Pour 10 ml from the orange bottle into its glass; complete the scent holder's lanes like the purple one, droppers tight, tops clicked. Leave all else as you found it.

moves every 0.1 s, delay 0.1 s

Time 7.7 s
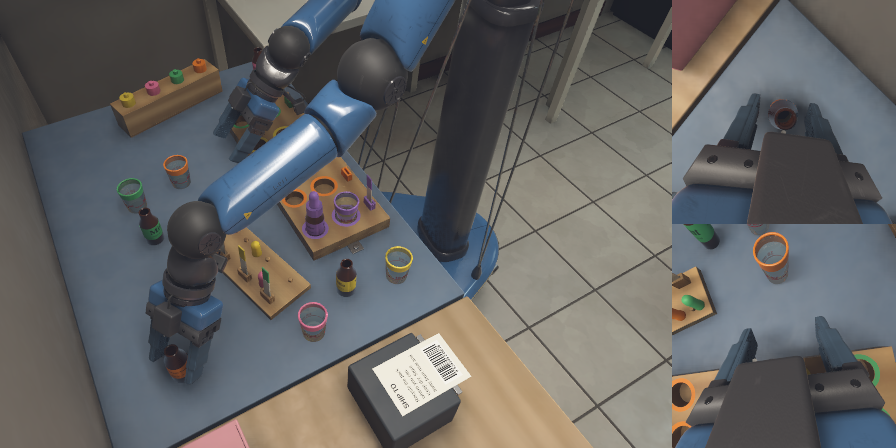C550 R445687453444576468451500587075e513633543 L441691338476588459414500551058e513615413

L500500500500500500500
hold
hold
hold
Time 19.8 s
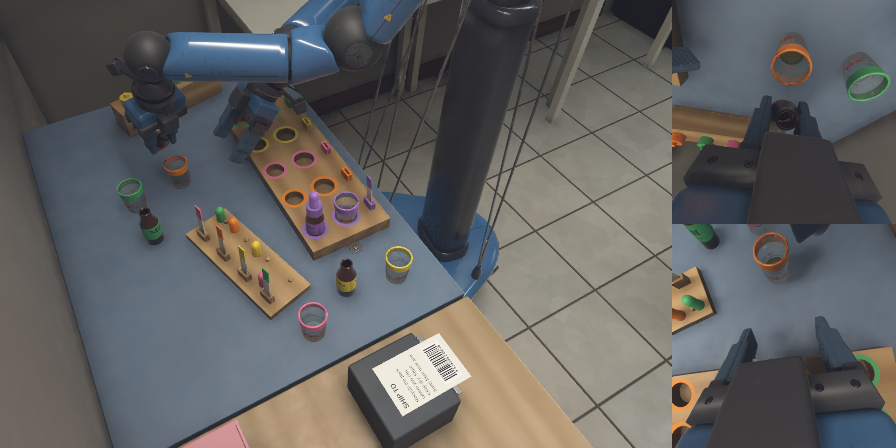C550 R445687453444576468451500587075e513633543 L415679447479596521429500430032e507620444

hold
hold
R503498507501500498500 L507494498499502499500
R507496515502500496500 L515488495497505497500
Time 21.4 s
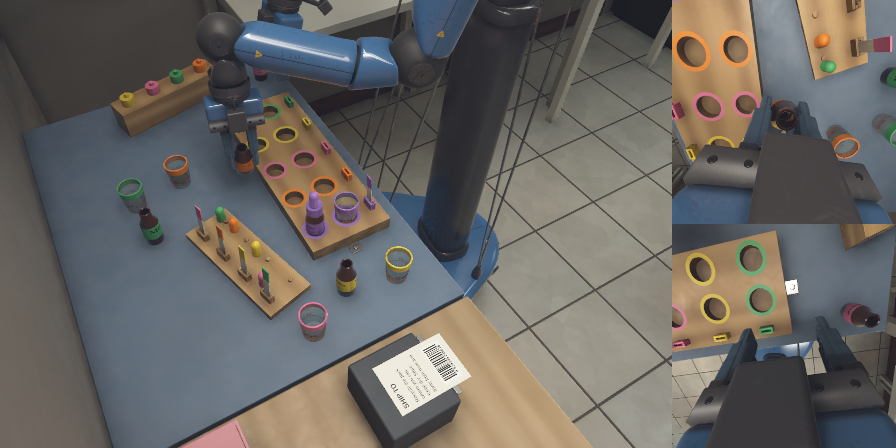C550 R467673503481598489450500587075e532631566 L459678431505597478403500475032e535632448

R519487542507500490500 L535507486487513498500
R516489537506500491500 L534507486487512498500
R512492527505501493500 L526507489489510499500
R508495518504501496500 L518506493493507500500
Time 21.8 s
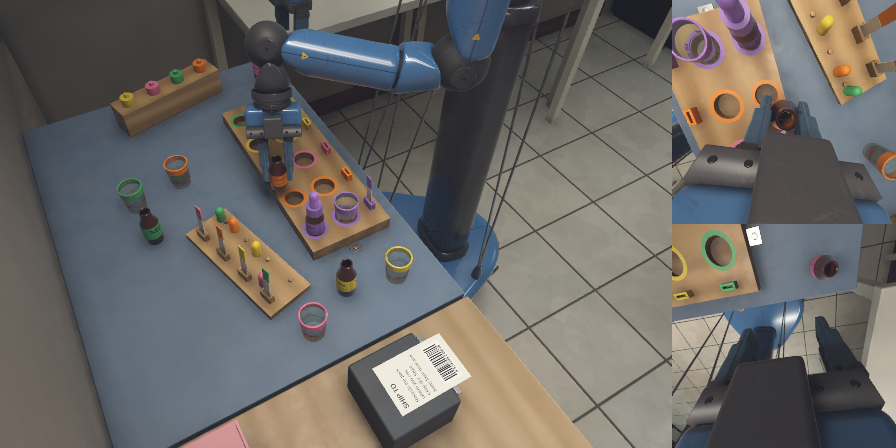C550 R475667521496600497450501587075e541629567 L475681425502591458400500495032e553634449

R503498509502500498500 L509503496497503500500
hold
R499500500
hold
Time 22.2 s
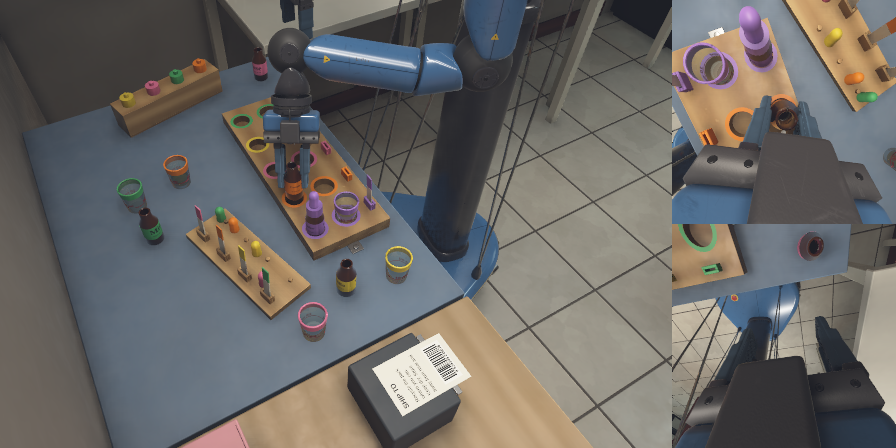C550 R478666526500600500450500587075e543628566 L480682423500588452400500501032e560633449

hold
L500502500
L500504500
L500505500
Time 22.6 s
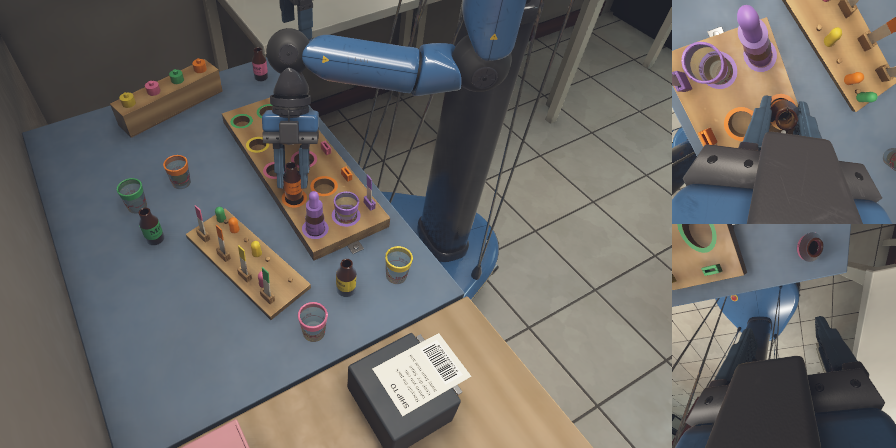C550 R477666526500600500450500587075e543628566 L480683423500588452400500501032e560633449

L500505500
L500504500
L500504500
L500505500
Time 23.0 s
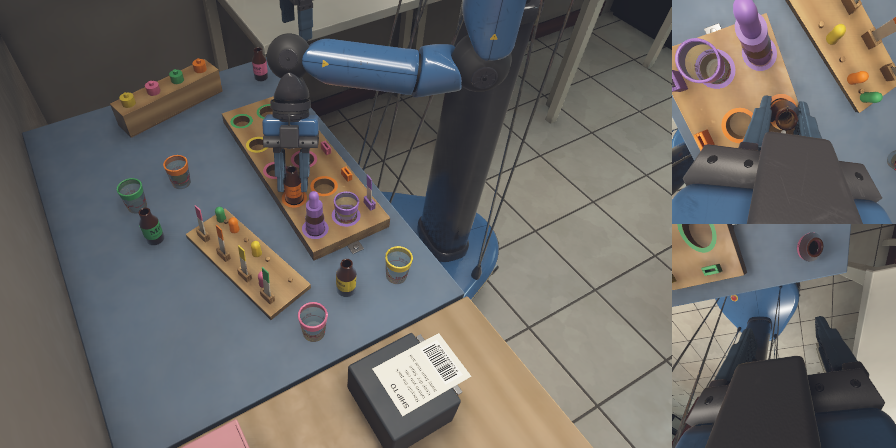C550 R477666526500600500450500587075e543628566 L480685423500588452400500501032e560633449

L500505500
L500504500
L500504500
L500504500
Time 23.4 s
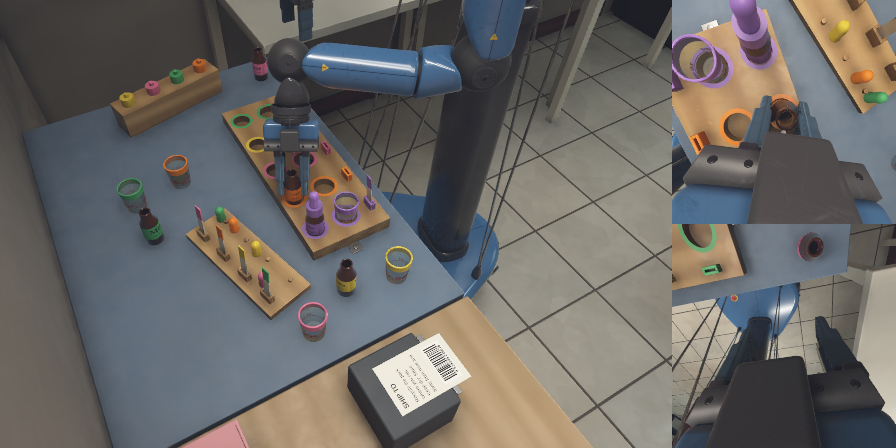C550 R477666526500600500450500587075e543628566 L480687423500588452400500501032e560633449

L500504500
hold
hold
L500501500500500500520
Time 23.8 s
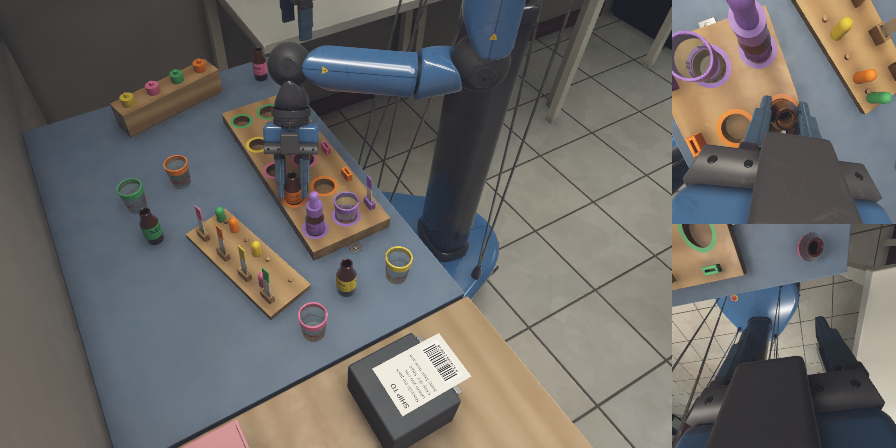C550 R477666526500600500450500587075e543628566 L480689423500588452400500501032e560633449

hold
hold
hold
L500500500
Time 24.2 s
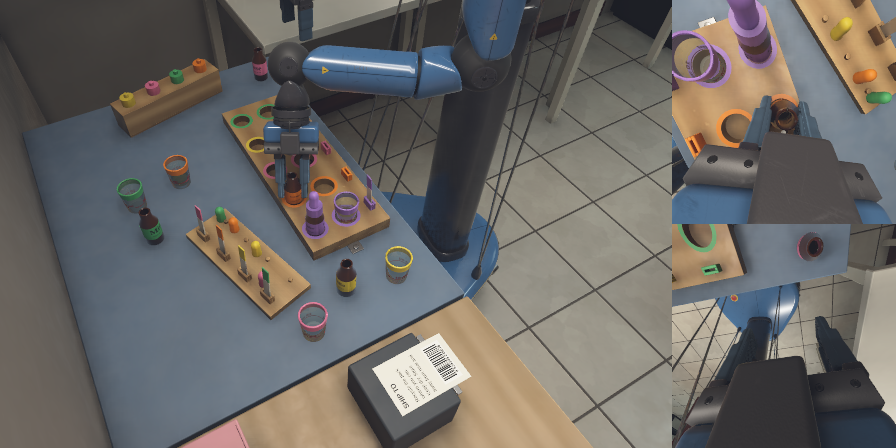C550 R477666526500600500450500587075e543628566 L480689423500588452400500501037e560633449

hold
hold
hold
hold
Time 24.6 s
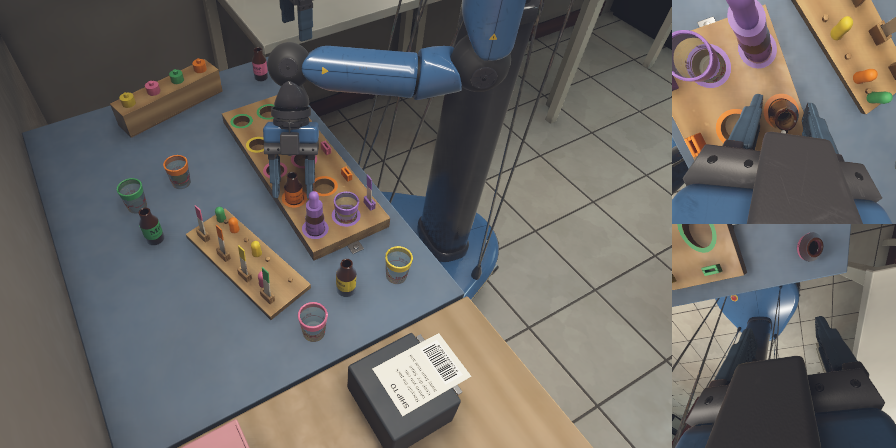C550 R477666526500600500451500587075e543628566 L480689423500588452400500501052e560634449

L500492500
L500482500
L500470500
L499462501500501500516
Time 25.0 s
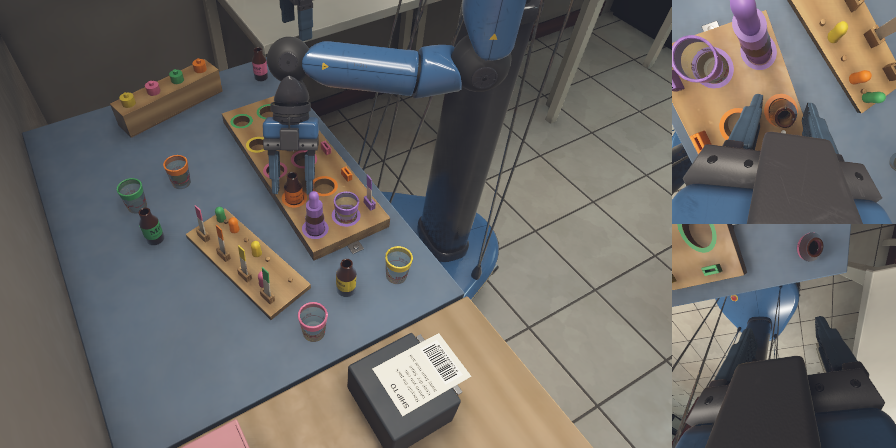C550 R477666526500600500450500587075e543628566 L480685423500588452400500501052e560633449

L493464502501502500500
L486473504503503500500
L473488507506506499500
L462500511509510498500
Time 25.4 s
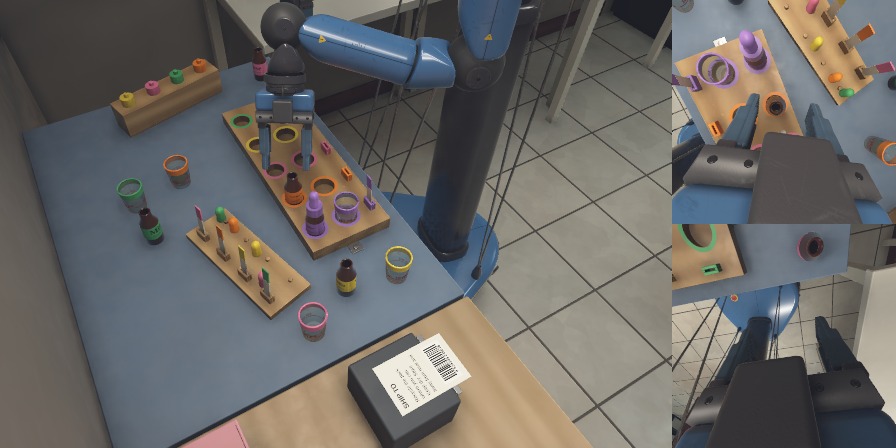C550 R477666526500600500450500587075e543628566 L477670424498589455400499504067e556634449

L455507513511512498500
L452511514512512498500
L451512515512512498500
L451511516512513498500
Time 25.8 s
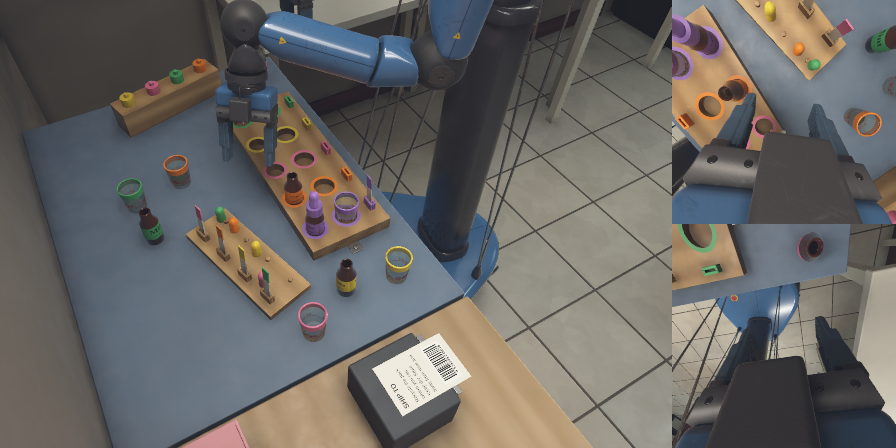C550 R477666526500600500450500587075e543628566 L458673429495595470402501520068e540632449

L451510515512513497500
L453510514512513496500
L455510514511512496500
L460509513510511496500
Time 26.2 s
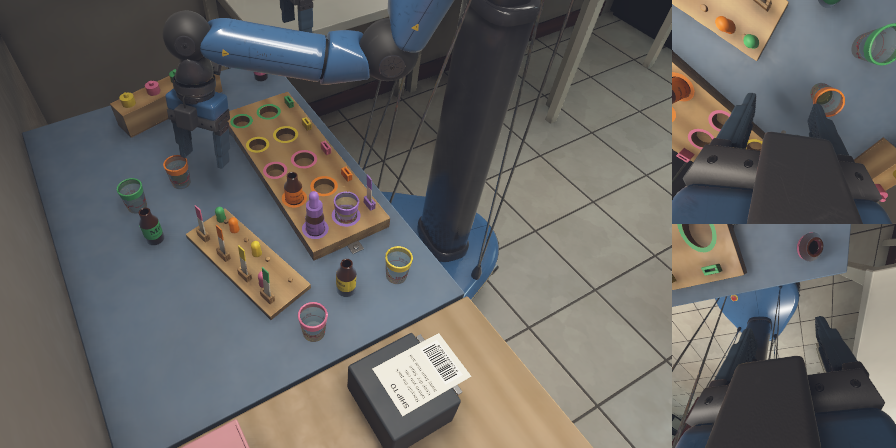C550 R477666526500600500450500587075e543628566 L436678436496599488408501539068e518626447

L471506510507508497500
L482504506504505499500
L492502503502502500500
hold
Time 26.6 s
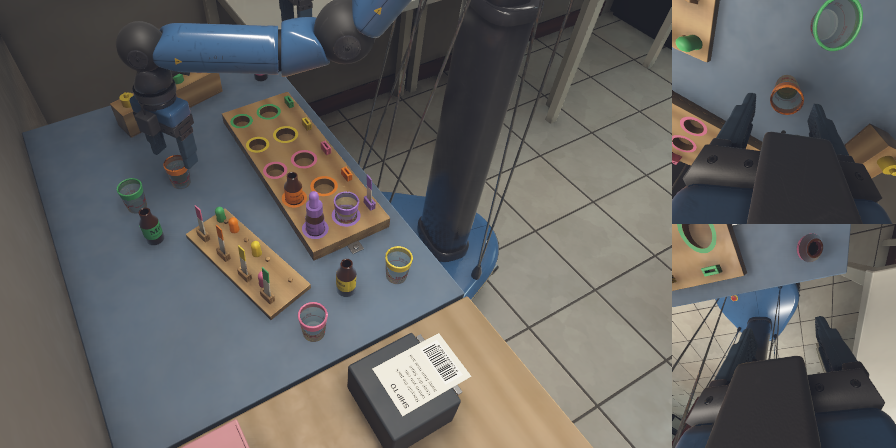C550 R477666526500600500450500587075e543628566 L423681440500600499414500550068e503617445

hold
hold
L500507499
L500515499
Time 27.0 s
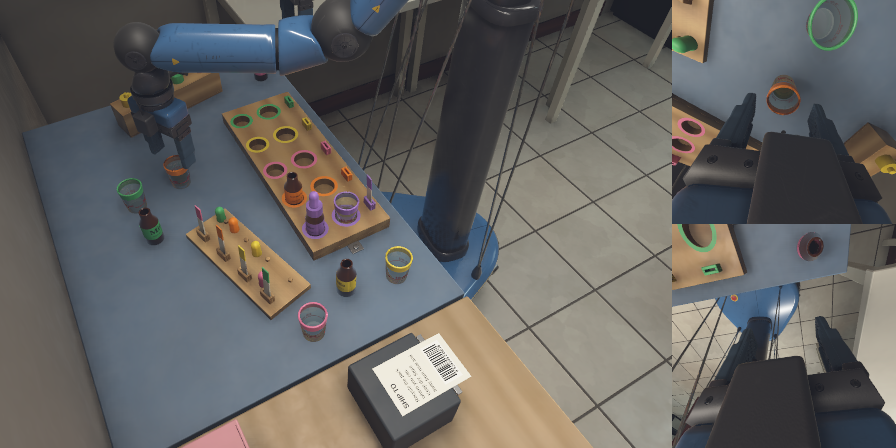C550 R477666526500600500450500587075e543628566 L422681440500600500414500551068e502617445

L500519499
L500520499
L500517500
L500512500
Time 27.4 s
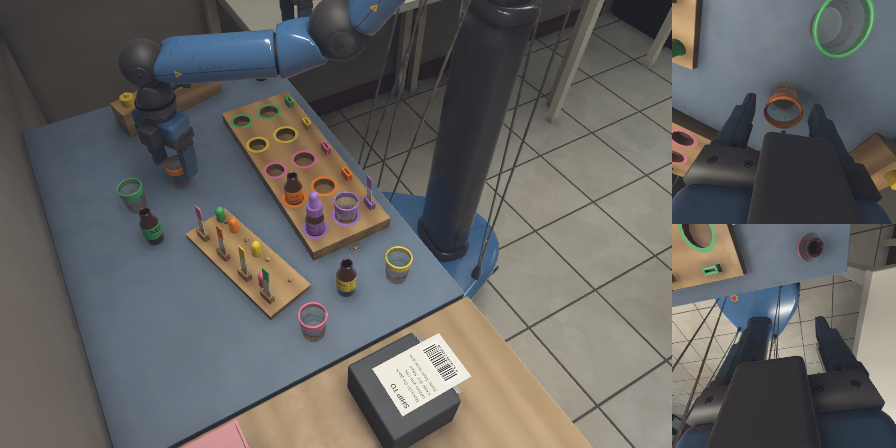C550 R477666526500600500450500587075e543628566 L422689440500600500414500551068e501616445

L501506500
L501502500
hold
L500500500500500500470
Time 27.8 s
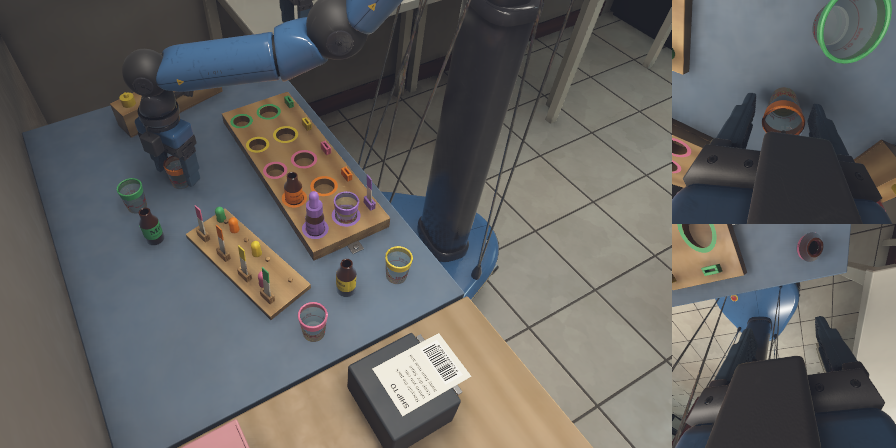C550 R477666526500600500450500587075e543628566 L422692440500600500414500551068e500616445

hold
L500499500
hold
hold
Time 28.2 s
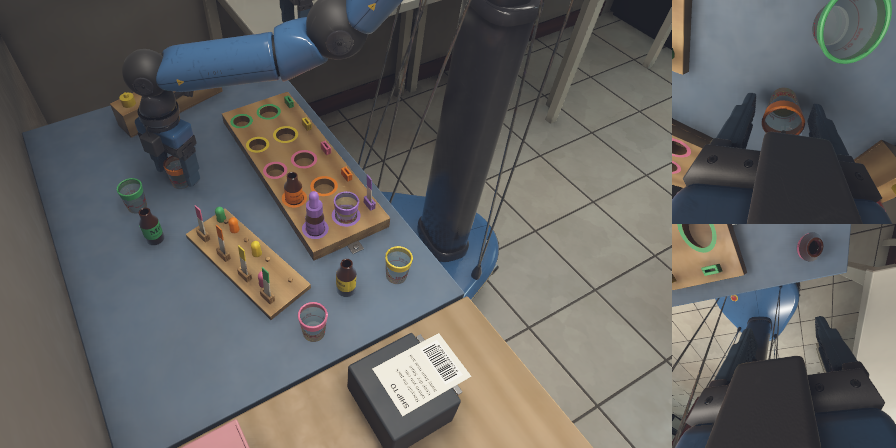C550 R477666526500600500450500587075e543628566 L422692440500600500414500551068e500616445

hold
hold
hold
L500500500500500500493
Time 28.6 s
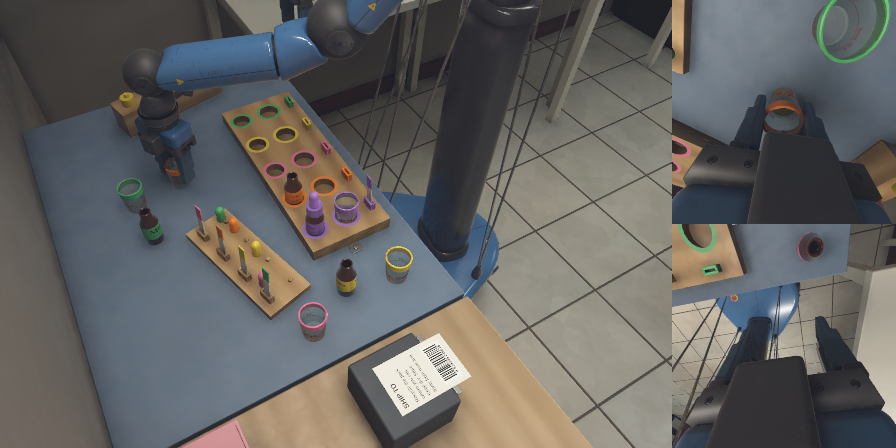C550 R477666526500600500450500587075e543628566 L422692440500600500414500551044e500616445

L500500500500500500504
hold
hold
hold
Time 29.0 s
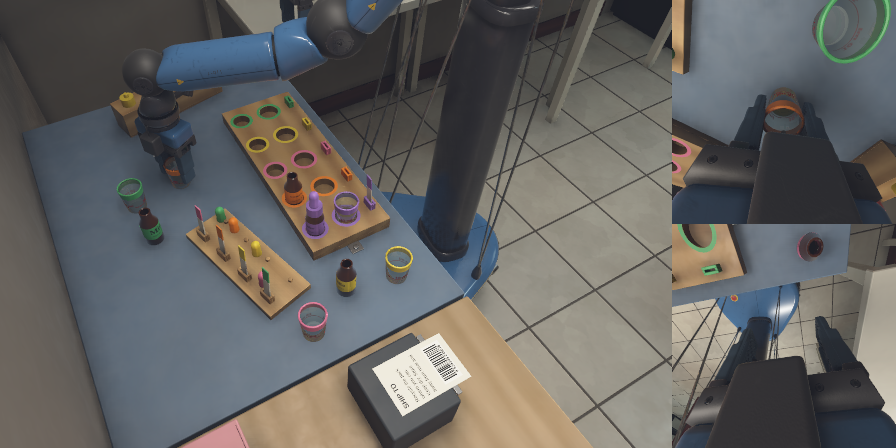C550 R477666526500600500450500587075e543628566 L422692440500600500414500551044e500616445

hold
hold
hold
L502492501
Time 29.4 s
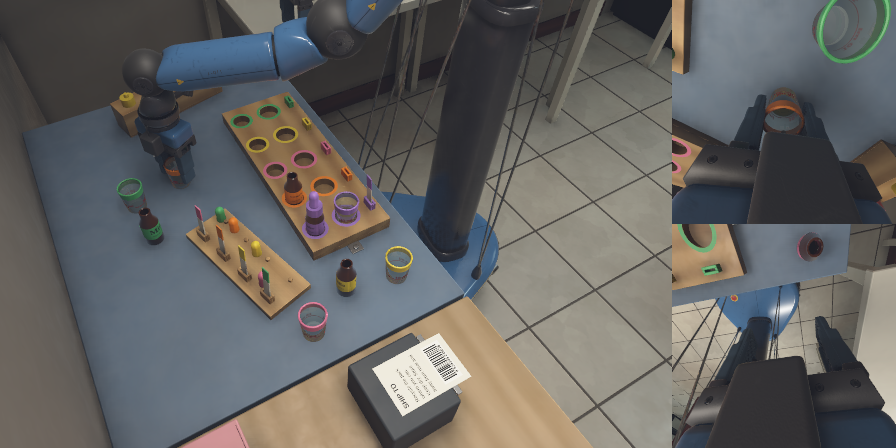C550 R477666526500600500450500587075e543628566 L422692440500600500414500551044e500616445

L504484502
L512479505
L523478508
L536483510
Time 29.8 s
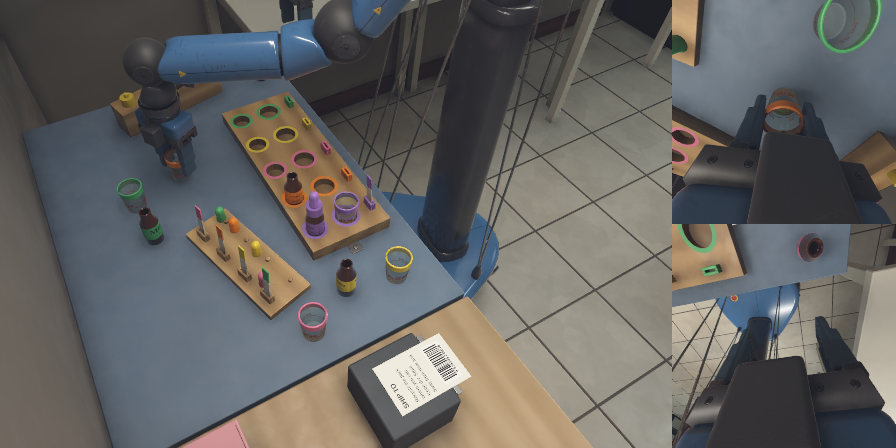C550 R477666526500600500450500587075e543628566 L425686441500600500414500551044e505619446

L546489511
L550494510
L551496507
L552496502
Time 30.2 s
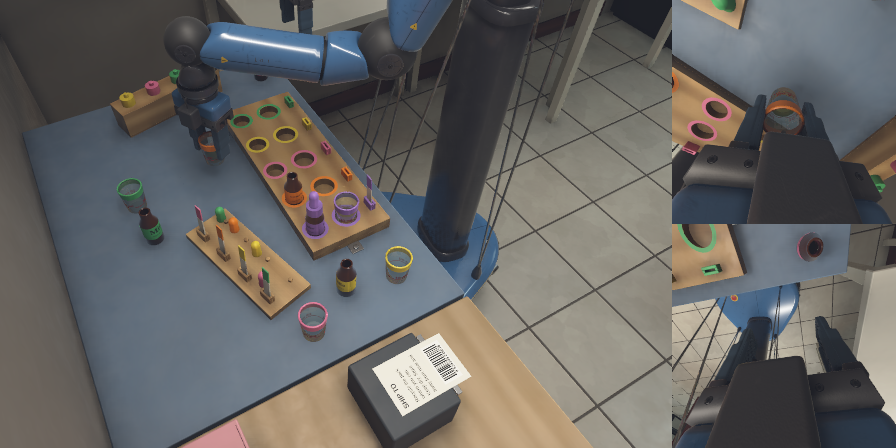C550 R477666526500600500450500587075e543628566 L443681445499600500414499551044e523628448

L552496498
L551496493
L550496488
L549497484
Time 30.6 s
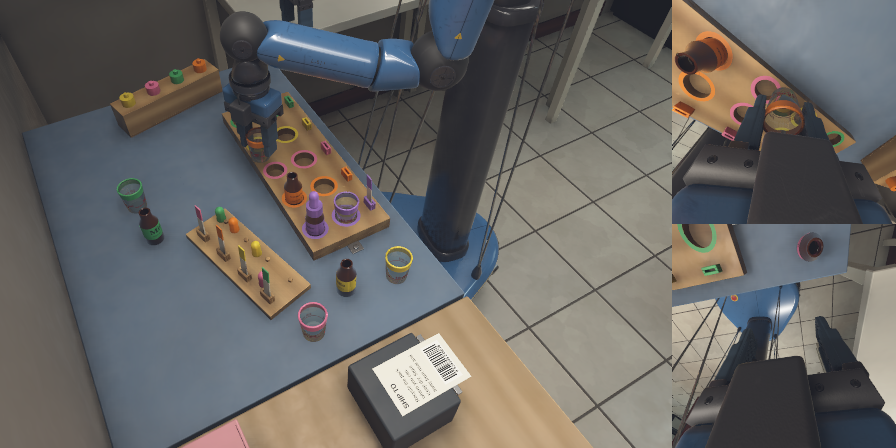C550 R477666526500600500450500587075e543628566 L466679445499600500414499551044e545633448

L547499482
L542506481
L536511481
L525512485
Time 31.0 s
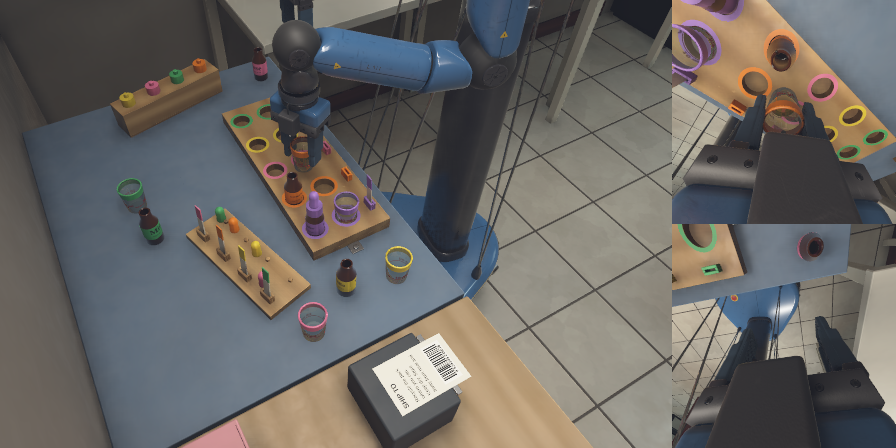C550 R477666526500600500450500587075e543628566 L486679437499600500414499551044e564633451

L514510491
L506505496
hold
L500500500
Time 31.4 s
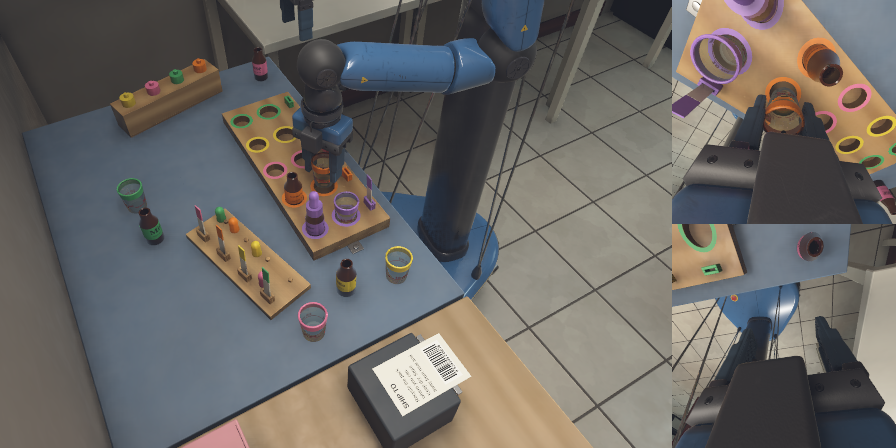C550 R477666526500600500451500587075e543628566 L494683432500600500414500551044e571632453

hold
L500500500
L500502500
L500504500
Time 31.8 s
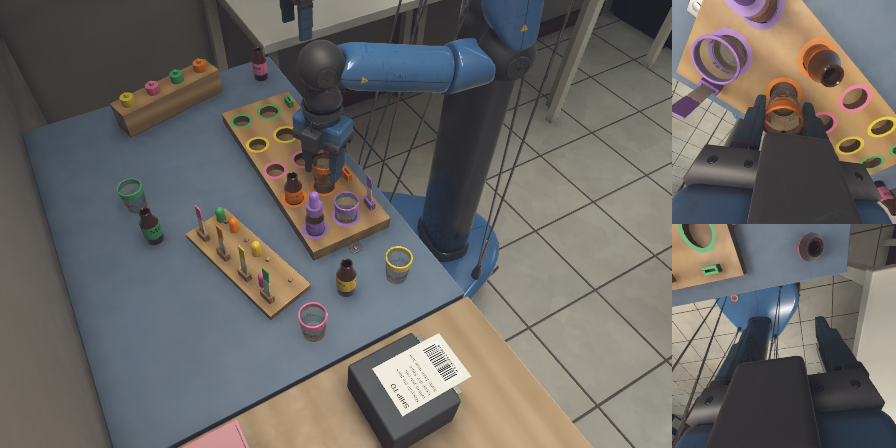C550 R477666526500600500450500587075e543628566 L494683432500600500414500551044e571632453

L500504500
L500504500
L500504500
L500505500
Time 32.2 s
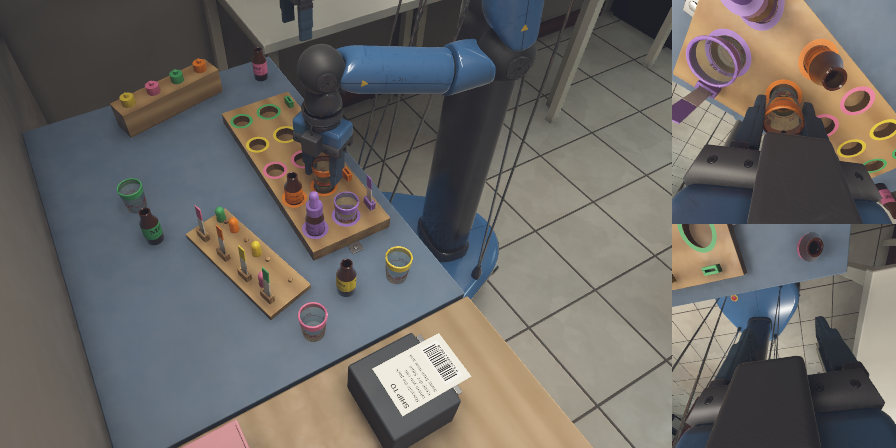C550 R477666526500600500450500587075e543628566 L494685432500600500414500551044e571632453

L500505500
L500505500
L500504500
L500504500
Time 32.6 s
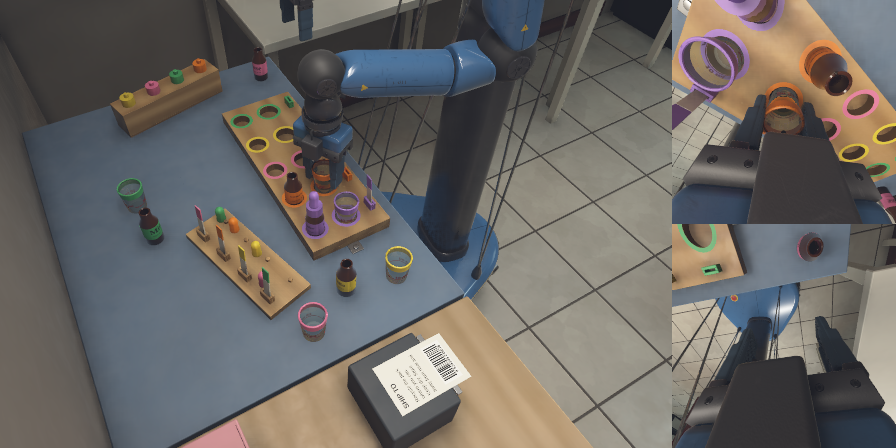C550 R477666526500600500450500587075e543628566 L494688432500600500414500551044e571632453

L500504500
L500503500
L500502500
hold
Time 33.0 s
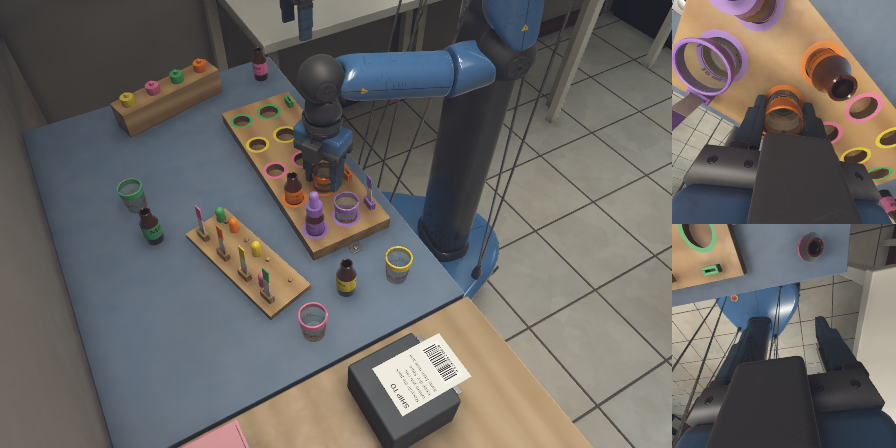C550 R477666526500600500450500587075e543628566 L494690432500600500414500551044e571632453

hold
L500500500
hold
hold
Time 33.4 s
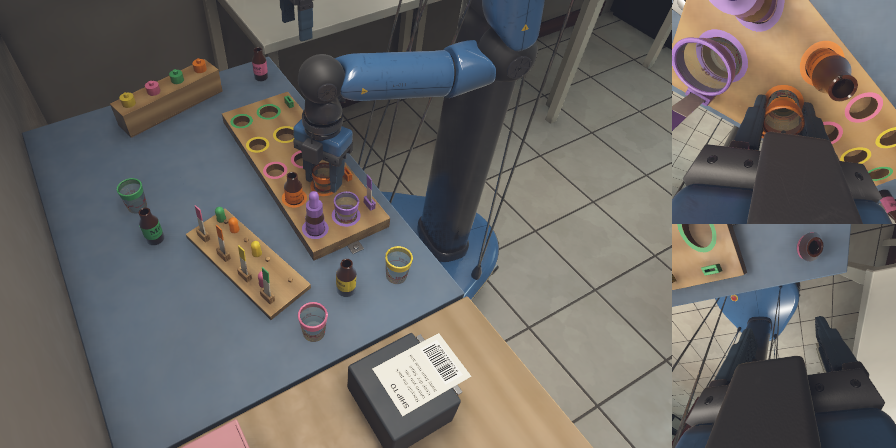C550 R477666526500600500450500587075e543628566 L494690432500600500414500551044e571632453

hold
L500500500500500500518
hold
hold
